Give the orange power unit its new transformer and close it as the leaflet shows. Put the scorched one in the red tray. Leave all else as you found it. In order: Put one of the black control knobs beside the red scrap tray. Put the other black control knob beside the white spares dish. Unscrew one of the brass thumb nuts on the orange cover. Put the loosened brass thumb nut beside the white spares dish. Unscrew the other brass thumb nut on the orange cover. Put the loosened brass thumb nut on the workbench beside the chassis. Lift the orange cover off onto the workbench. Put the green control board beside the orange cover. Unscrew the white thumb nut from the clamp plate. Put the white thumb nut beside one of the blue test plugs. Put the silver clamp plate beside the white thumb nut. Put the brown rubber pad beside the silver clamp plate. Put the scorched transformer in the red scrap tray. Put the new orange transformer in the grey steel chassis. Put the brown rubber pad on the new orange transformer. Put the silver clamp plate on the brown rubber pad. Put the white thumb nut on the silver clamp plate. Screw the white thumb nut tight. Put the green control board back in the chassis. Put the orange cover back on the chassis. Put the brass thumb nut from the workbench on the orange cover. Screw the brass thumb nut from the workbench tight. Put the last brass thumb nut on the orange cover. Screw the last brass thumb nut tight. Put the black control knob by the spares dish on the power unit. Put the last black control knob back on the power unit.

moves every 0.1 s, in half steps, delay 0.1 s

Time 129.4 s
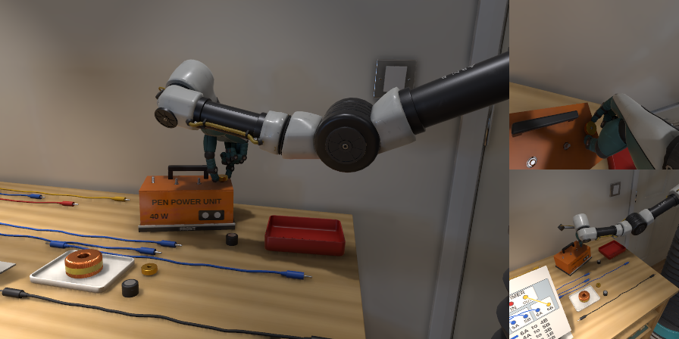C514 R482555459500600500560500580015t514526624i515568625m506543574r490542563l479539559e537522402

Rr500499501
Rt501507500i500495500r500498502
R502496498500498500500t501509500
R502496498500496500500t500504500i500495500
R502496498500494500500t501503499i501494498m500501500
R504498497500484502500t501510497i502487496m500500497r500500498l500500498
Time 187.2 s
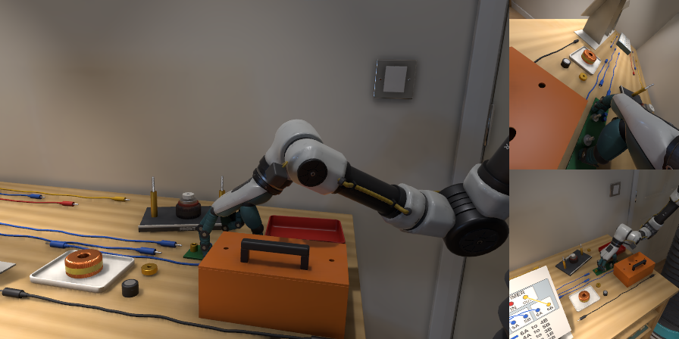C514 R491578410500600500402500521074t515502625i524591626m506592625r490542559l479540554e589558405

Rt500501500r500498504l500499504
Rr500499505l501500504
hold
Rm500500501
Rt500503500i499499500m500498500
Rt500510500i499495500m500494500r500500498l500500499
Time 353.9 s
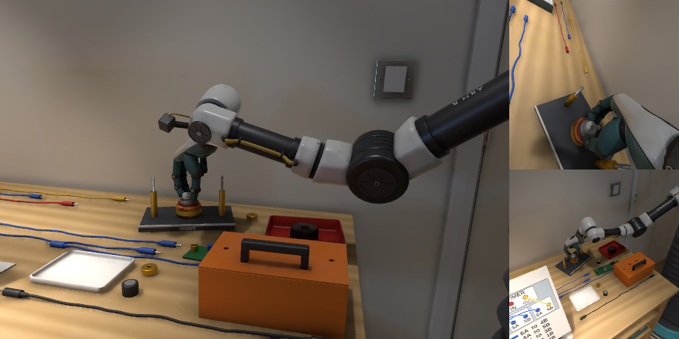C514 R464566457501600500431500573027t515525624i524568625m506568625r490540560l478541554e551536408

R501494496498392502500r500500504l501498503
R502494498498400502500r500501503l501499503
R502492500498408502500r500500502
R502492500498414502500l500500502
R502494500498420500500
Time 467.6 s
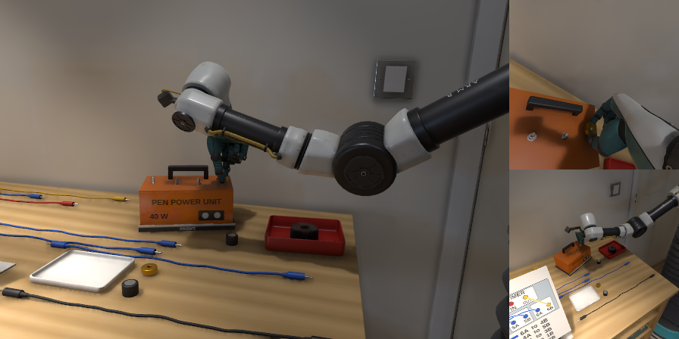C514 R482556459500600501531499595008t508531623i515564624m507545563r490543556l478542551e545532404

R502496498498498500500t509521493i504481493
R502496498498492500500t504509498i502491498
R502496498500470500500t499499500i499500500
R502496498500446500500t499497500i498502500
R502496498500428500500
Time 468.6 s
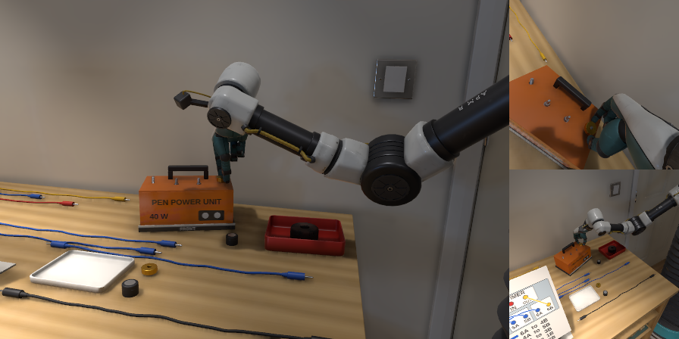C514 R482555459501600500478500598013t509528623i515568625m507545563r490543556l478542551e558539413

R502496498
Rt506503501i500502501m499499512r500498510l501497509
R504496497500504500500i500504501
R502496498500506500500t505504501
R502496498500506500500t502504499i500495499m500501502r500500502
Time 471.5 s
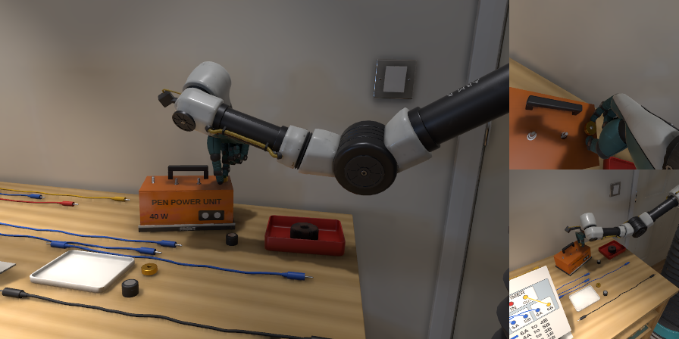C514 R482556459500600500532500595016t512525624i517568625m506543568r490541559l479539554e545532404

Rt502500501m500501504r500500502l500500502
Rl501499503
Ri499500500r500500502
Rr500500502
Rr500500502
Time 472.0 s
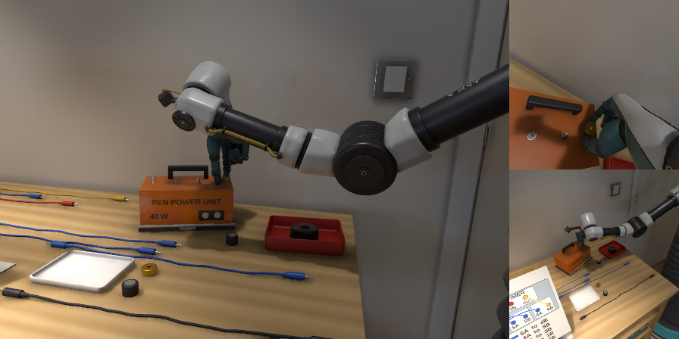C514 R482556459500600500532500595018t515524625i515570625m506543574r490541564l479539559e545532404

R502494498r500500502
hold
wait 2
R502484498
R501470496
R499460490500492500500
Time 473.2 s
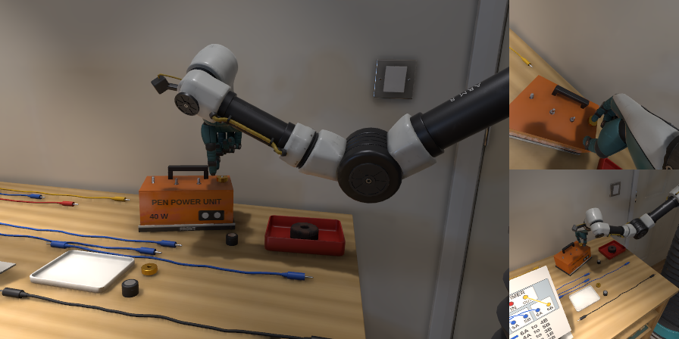C514 R477549450500600500499500600018t515524625i515570625m506543574r490541566l479539559e546535402

R460502403500402500500
R458502403500400500500
R458506403500400500500
R460506401498400502500
R460512401498400502500
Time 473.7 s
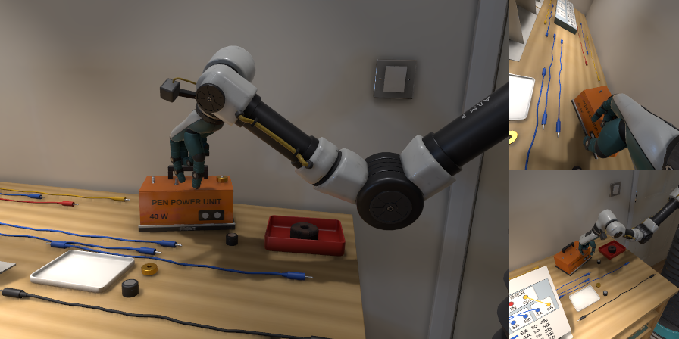C514 R467550426501600501425500566018t515524625i515570625m506543574r490541566l479539559e552544397

R460514401498400502500
R460520405498400500500
R461526407498400500500
R464534418498404500500
R472540431498416500500
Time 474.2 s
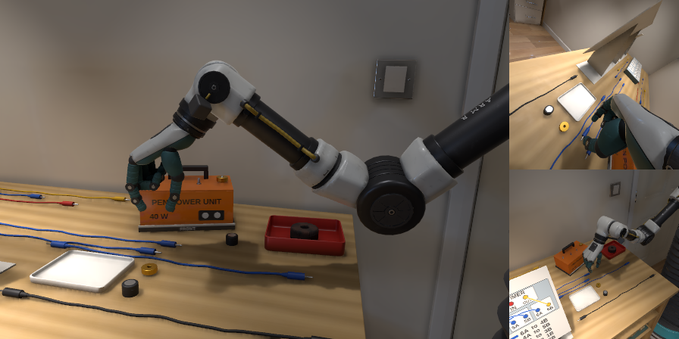C514 R458556403501600501401501489018t515524625i515570625m506543574r490541566l479539559e551544393

R484536456498438500500
R493526477498460500500
R499512494498480502500
hold
hold
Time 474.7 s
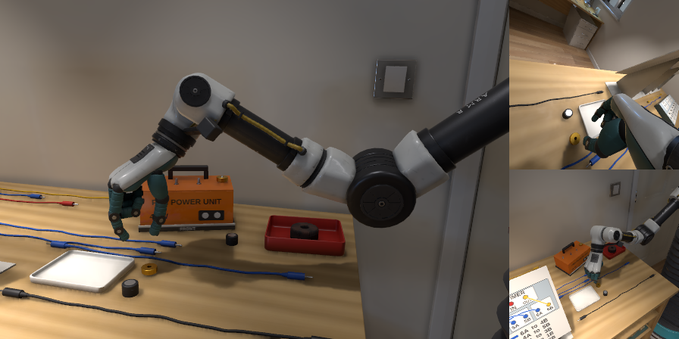C514 R454563396500600500413500451018t515524625i515570625m506543574r490541566l479539559e547541392

hold
hold
B498495502
B496487505
B493478509
B491470513
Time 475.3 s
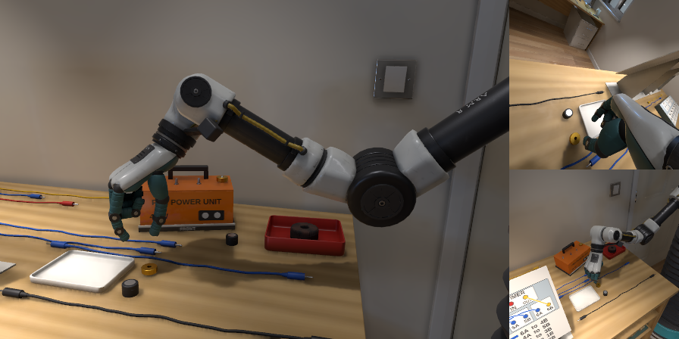C514 R454563396500600500413500450018t515524625i515570625m506543574r490541566l479539559e547541395

B489463515
B487460517
B487458518
B487458518
B488461516
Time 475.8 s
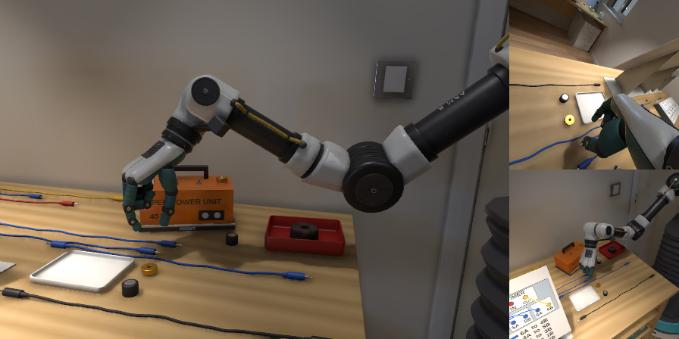C514 R456563408500600500416500445018t515524625i515570625m506543574r490541566l479539559e549541411

B489466514
B491472511
B494480508
B497490504
hold
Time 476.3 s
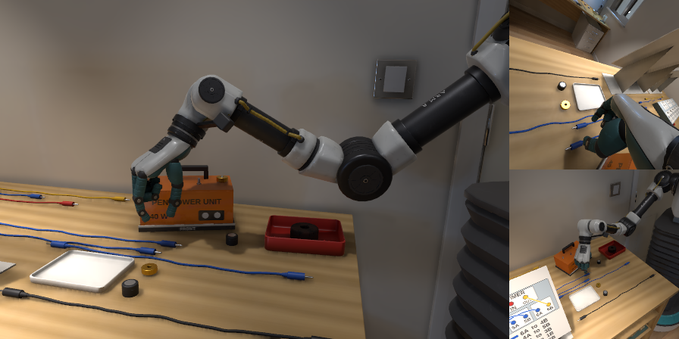C514 R456563418500600500419500442018t515524625i515570625m506543574r490541566l479539559e549541424

hold
hold
hold
hold
hold
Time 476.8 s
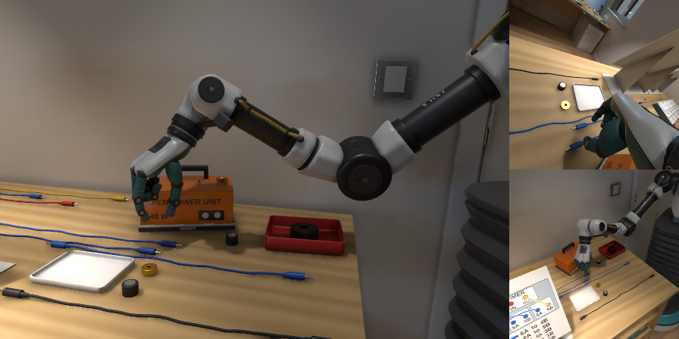C514 R456563417500600500419500441018t515524625i515570625m506543574r490541566l479539559e549541425

hold
hold
R504496488500492500500
R503496476500478500500
R505496452500456500500
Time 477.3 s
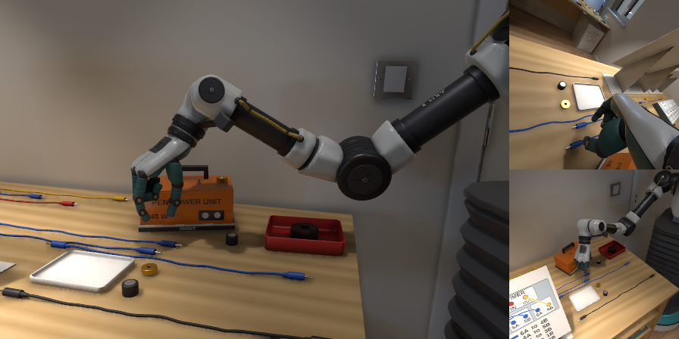C514 R456563417500600500420500440018t515524625i515570625m506543574r490541566l479539559e549541425

R504496428500438500500
R506502414500426500500
R506508416500426500500
R507514444500444500500
R505516472500464500500
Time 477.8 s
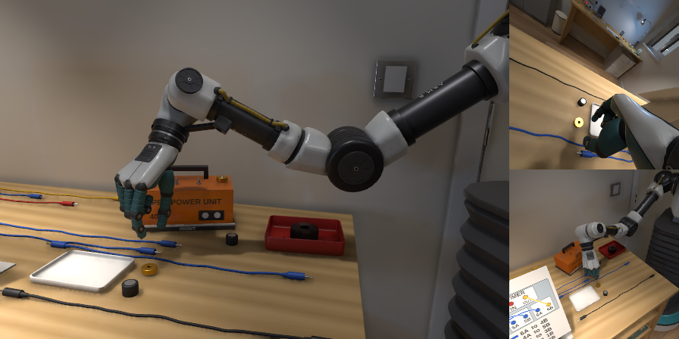C514 R457564401500600500458500409018t515524625i515570625m506543574r490541566l479539559e541534416

R504510494500484500500
hold
hold
hold
hold
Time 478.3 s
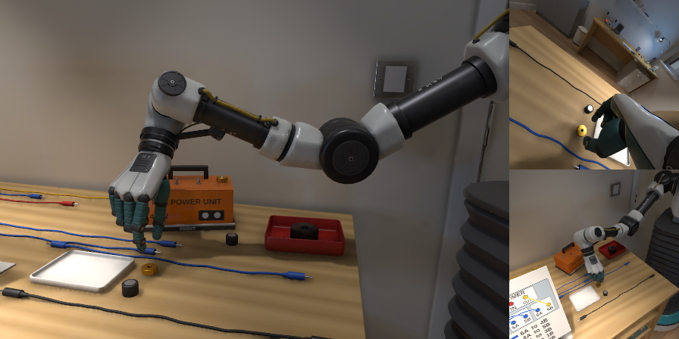C514 R457567398500600500473500404018t515524625i515570625m506543574r490541566l479539559e538531414

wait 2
R502516496
R502536492
R504546492500498500500
R502542496
R502532498
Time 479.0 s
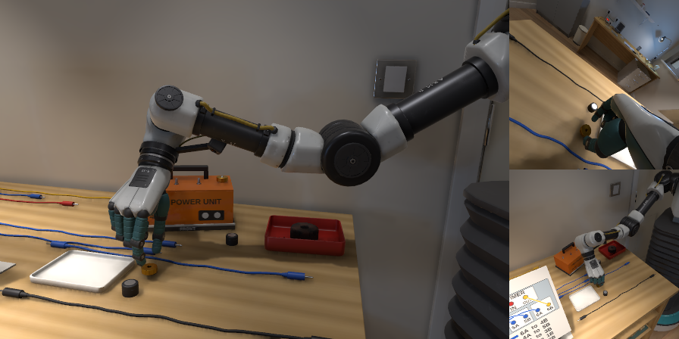C514 R457574397500600500474500403018t515524625i515570625m506543574r490541566l479539559e539532413

R502522498
R504510498
hold
hold
R502496500
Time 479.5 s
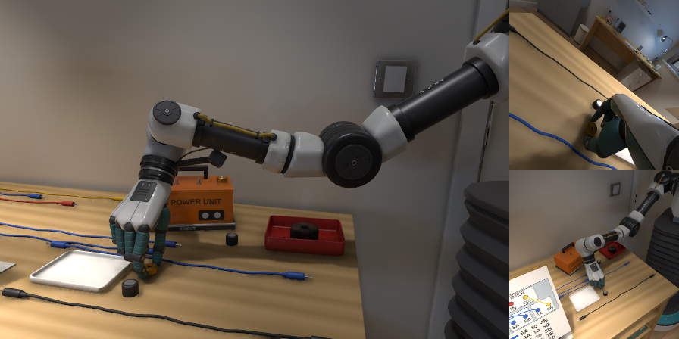C514 R457578397500600500474500403018t515524625i515570625m506543574r490541566l479539559e539532412

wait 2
Rt500511500i501490501
hold
Rt500504499i500498499
Rt501505498i501496498m500500499r500500499
Rt501510496i501491496m500500497r500500497l500500498
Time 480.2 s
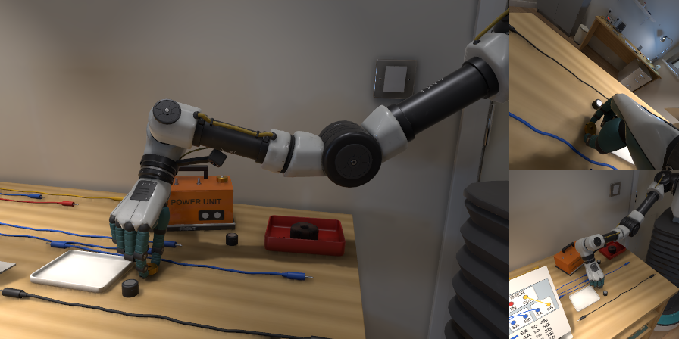C514 R457578397500600500474500403011t515529625i515566626m506544574r490541566l479539559e539532413

Rt501511497i501490497l501500497
Rt501511497i501489497m500500497r500500497
Rm500500497r500500497l501501497
Rm500500497
Rm500500497r499500497l500500498
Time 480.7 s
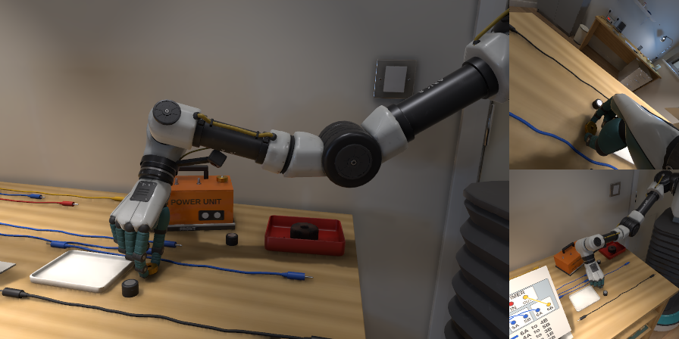C514 R457578397500600500474500403010t515530624i515565625m506544569r491540561l480539555e539532413

Rm500500497r499500497l500500498
R502494498
R502484498m500500497r500501498l500501498
R502470498
R502454502502504502500
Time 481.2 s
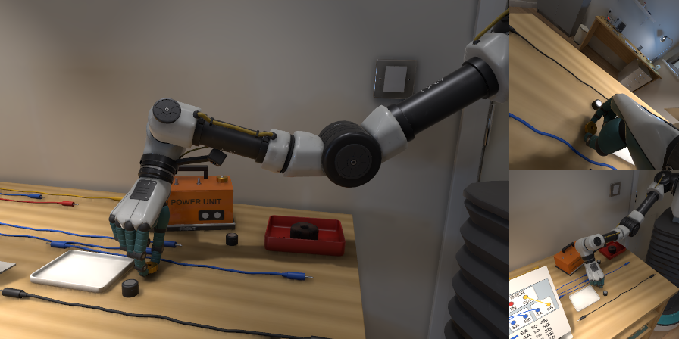C514 R457577397500600500474500403010t515530624i515565625m507544565r490541558l479540552e539532413

R500444512502508502500m500501498r500501499l500501499
R495442542500518500500
R488440574500530500500
R481442603500540500500r500501499
R479444611500542500500
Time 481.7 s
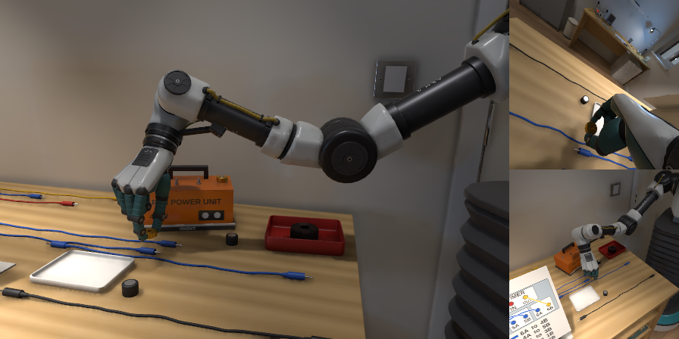C514 R455565407499600501460500408010t515530624i515565625m507545563r490542557l478541551e539531418

R479446615500542500500
R479448615500542500500
R479448615500544500500
R479450615500542500500
R481452609500540502500
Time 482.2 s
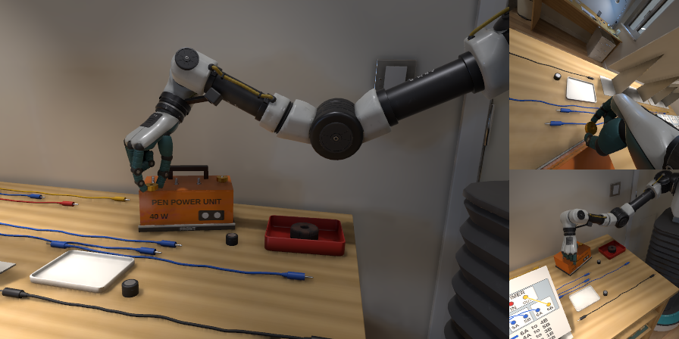C514 R449553436500600500430500429010t515530624i515565625m507545563r490543556l478541551e538524432

R483456600502536502500
R488468572502528502500
R493478544502518500500
R501488520
hold
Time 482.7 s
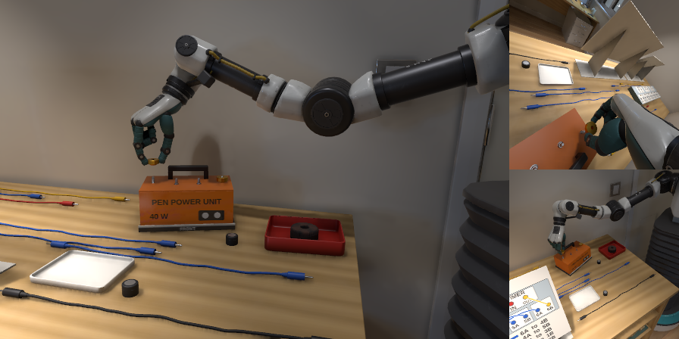C514 R445546455500600500415500447010t515530624i515565625m507545563r490543556l478541551e536514439

hold
hold
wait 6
R500510494500502500500
R500524492
R500532492
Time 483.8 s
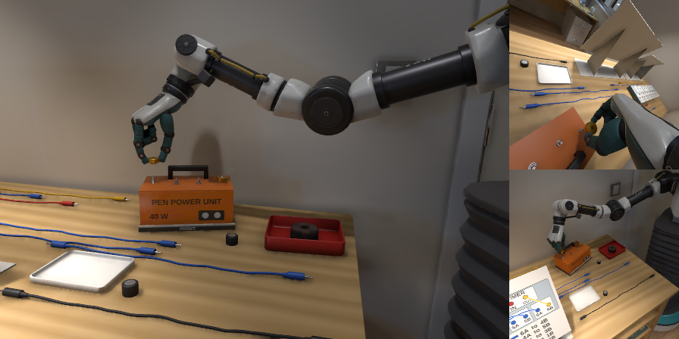C514 R445546455500600501415500448010t515530624i515565625m507545563r490543556l478541551e536514439

R502528496
R504522498498500502500
R504516500
R504512500
R504512498
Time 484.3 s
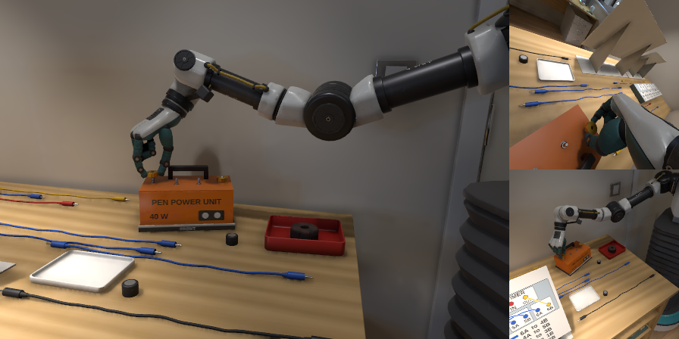C514 R445553454500600500415500448010t515530624i515565625m507545563r490543556l478541551e537516439

hold
hold
hold
R502496498502532500500t501513496i502488496l500501500
R502496496500564500500t501516496i502486496
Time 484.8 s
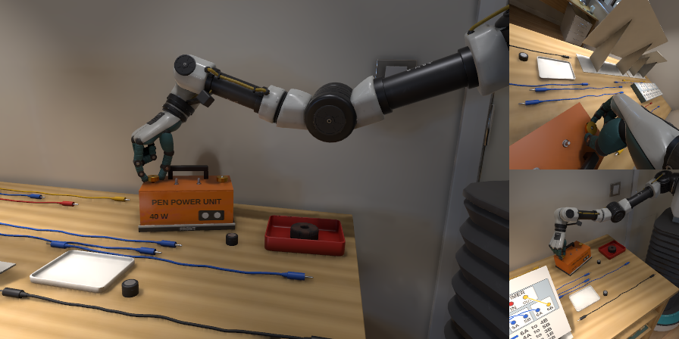C514 R445555455500600500415499448010t515530624i515565625m507545563r490543556l478541551e537517439

R504496496500588500500i502486496
R504494496500598500500
R504494498500606500500
R502496498500610500500
R502494498500610500500
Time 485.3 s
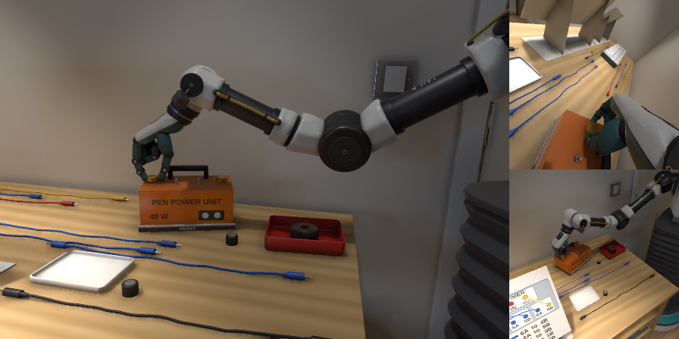C514 R445555454500600499401500515010t514530624i516565625m507545563r490543556l478542551e543531433

R502494498502612500500
R504494498502606500500
R504494498502600498500
R504494498502582498500
R504492498502548498500
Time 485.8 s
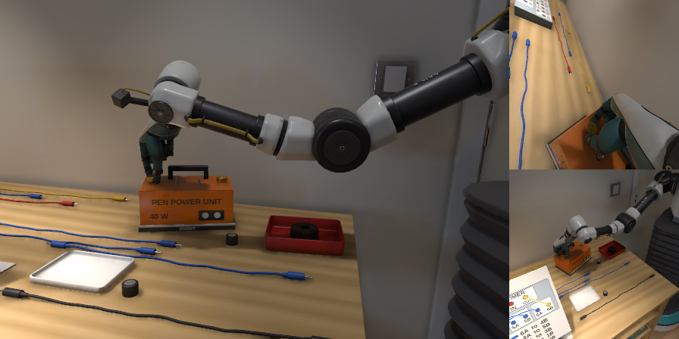C514 R445555454499600499449500586010t514530624i516565625m507545563r490543556l478542551e535525418

R504492498502518500500
Rt504515495
hold
R504494498t502513496i501487496
R504494498500498500500t500505499i500495499
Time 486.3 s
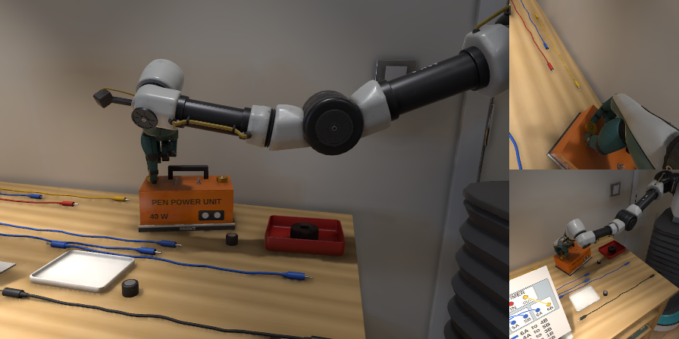C514 R445555454500600500469500595010t515530624i516565625m507545563r490543556l478542551e532519414

R502494498500494500500t499499500i500501500
R502494498500470500500t499497500i501503500
R502494496500440500500t499497500
R504498498500412500500
R504496500500396500500
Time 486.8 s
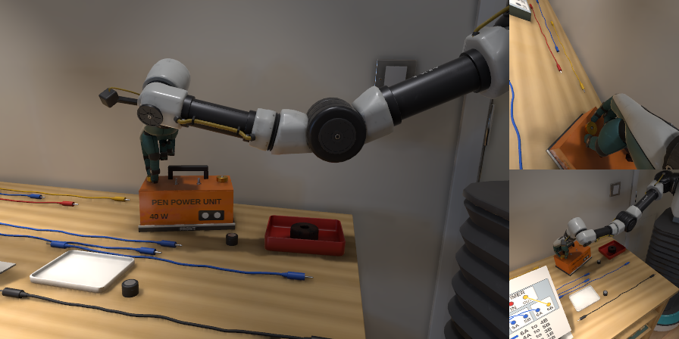C514 R445555454500600500452500588014t514527624i516569625m507545563r490543556l478542551e534524417

R502496500500388500500t500498500m500500502r500499501l500499501
R502494498500384502500i499499500m500499506r500497503l500500503
R502496498498386502500t501499500m500498507r500498506l500499504
R502496498498386500500m500499507l501498506
R502494500498398500500m500500505r500500503
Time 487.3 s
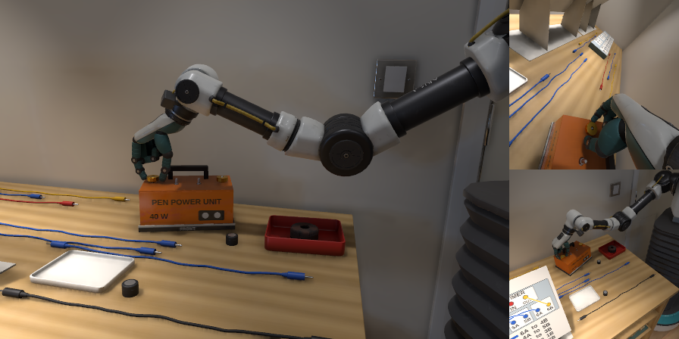C514 R445555454500600501401500515016t514525625i515568625m507543568r490540559l478542554e543531432

R504494500498414502500r500500502l500500502
R504494500498428502500m500500502r500500502l500500502
R504494498498438500500m500500502r500500502
R504494498500460500500r500500502
R506496498500482500500r500500502l501499501
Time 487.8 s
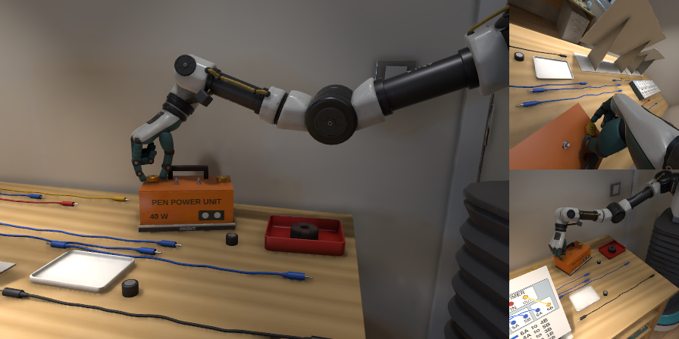C514 R444555455500600500415500447015t515525625i515568625m507543573r490540564l478540559e536516438

hold
R504494498
hold
hold
R504496498500502500500t500506500i501490500
R504496498500504500500
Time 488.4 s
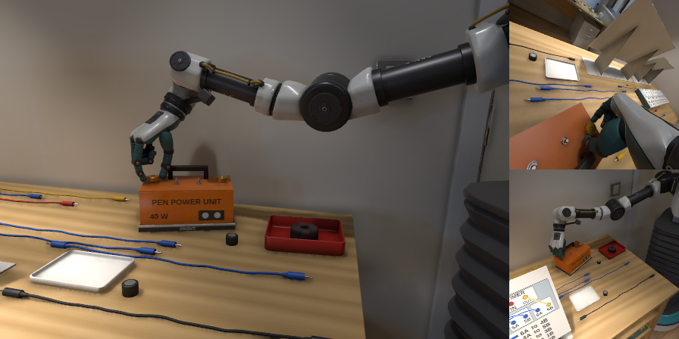C514 R445555454500600500420500441015t515525625i515568625m507543574r490540566l479539560e535512438

R506496498500506502500t500505500i500497500
R506496498500512500500t500506498i500495498m500500499l500500499
R506498500500534500500t501512496i501489496m500500497r500500497l500500498
R504496498500558500500t502516495i502483494l501500497
R506496498500578500500m500500497r500500497
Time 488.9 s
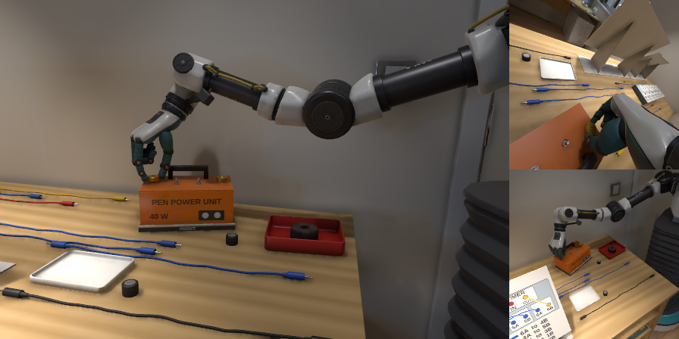C514 R445555454500600500414500449010t514529624i515565626m507543573r490540565l479539559e537517439

R504496498500594500500m500500497r500500497l501500497
R504496498500604500500i503484495m500500497r500500497
R504496496500610500500t502514496m500500497r500500497l500500498
R504496496500614500500m500500497r500500497l500500498
R504496496502614498500
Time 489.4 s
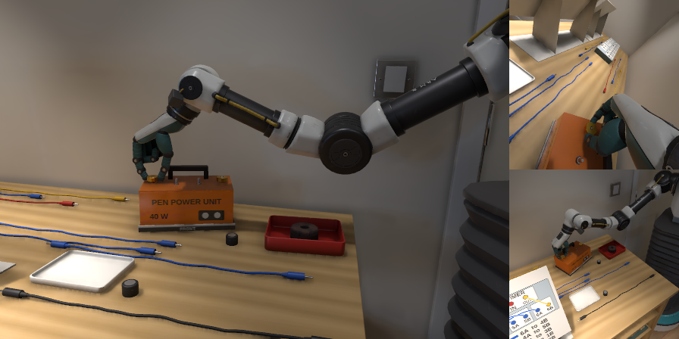C514 R445555454500600499403500524010t514530624i516565626m507544568r491540560l479539555e543531432

R504496496502610498500m500500497r499501498l500501498
R502496496502602498500
R502496496502592500500
R504494496502560500500m500501498r500501499l500501499
R504494496502528498500
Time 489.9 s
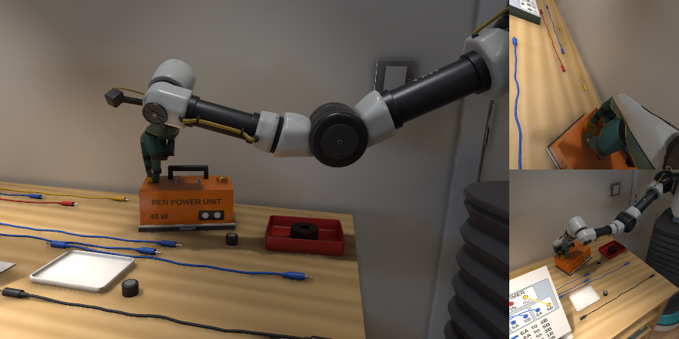C514 R445555454499600500458500591010t514529624i516564626m507544564r490540558l479540553e534523416

R504496496500506498500
Rt503514496i502483495r500501499l500501499
hold
Rt502508498i501491497
R504496496500498500500t499501500i500499500r500499501l500499501
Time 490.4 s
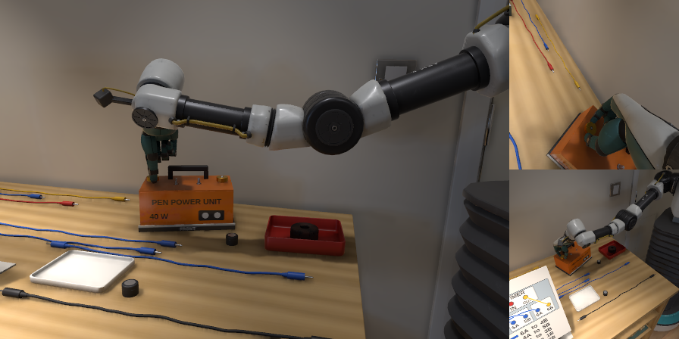C514 R445555454500600500469500595010t515529624i516565626m507545563r490542556l478542551e532519415

R502496496500482500500t499498500i500502500
R502496496500450500500t499496500i500503500
R502496498500422500500t500497500
R504496500500402500500
R504494500500392500500
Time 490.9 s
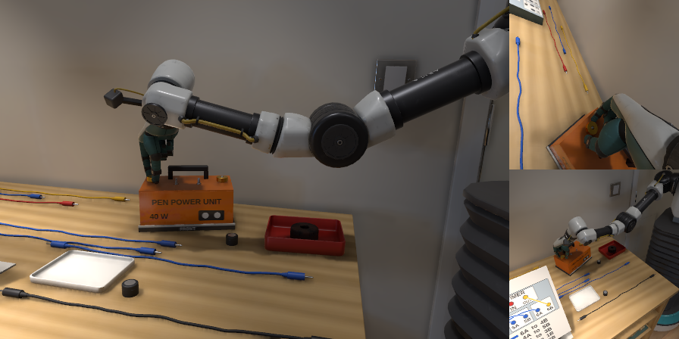C514 R445555454500600500443500582016t514526624i516569626m507545563r490541557l478541552e536526418

R504494500500388500500m500499505r500500503l501500502
R502494500500388502500m500499506r500500504l500500503
R502496500498388502500m500499507r500499503l500499503
R502494500498392502500m499500506r500500505l500500503
R502492500498408500500i499499500
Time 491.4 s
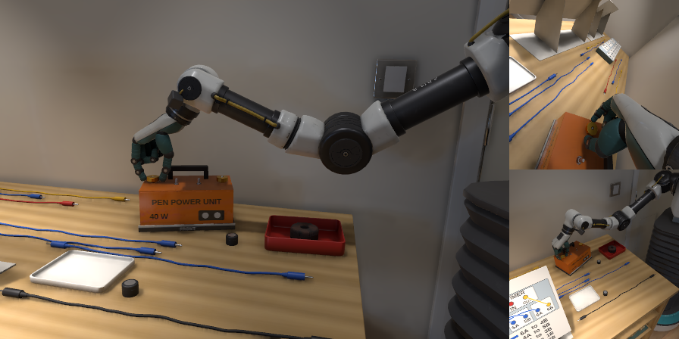C514 R445555454500600501400500504015t514526624i516569626m507543569r490540561l478540555e543530434

R504492500498422500500l501500502
R504494502498432500500m500500502r500500502l500500502
R504494500500450502500
R504494498500474502500l500500501
Rl501499501
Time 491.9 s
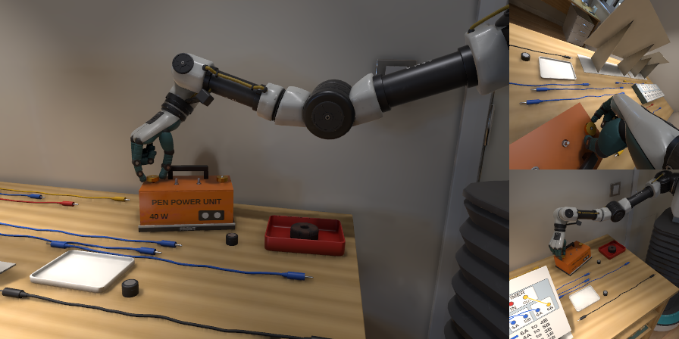C514 R445555455500600500417500444015t514526624i515568626m506543574r490540565l478540558e536514438

Rl501499501
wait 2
R504496498500502500500t500502500i500496499
R506496498500504500500t501505500i501493499
R506496500500506500500i500494500
R506496500500512500500t500502500i500498500
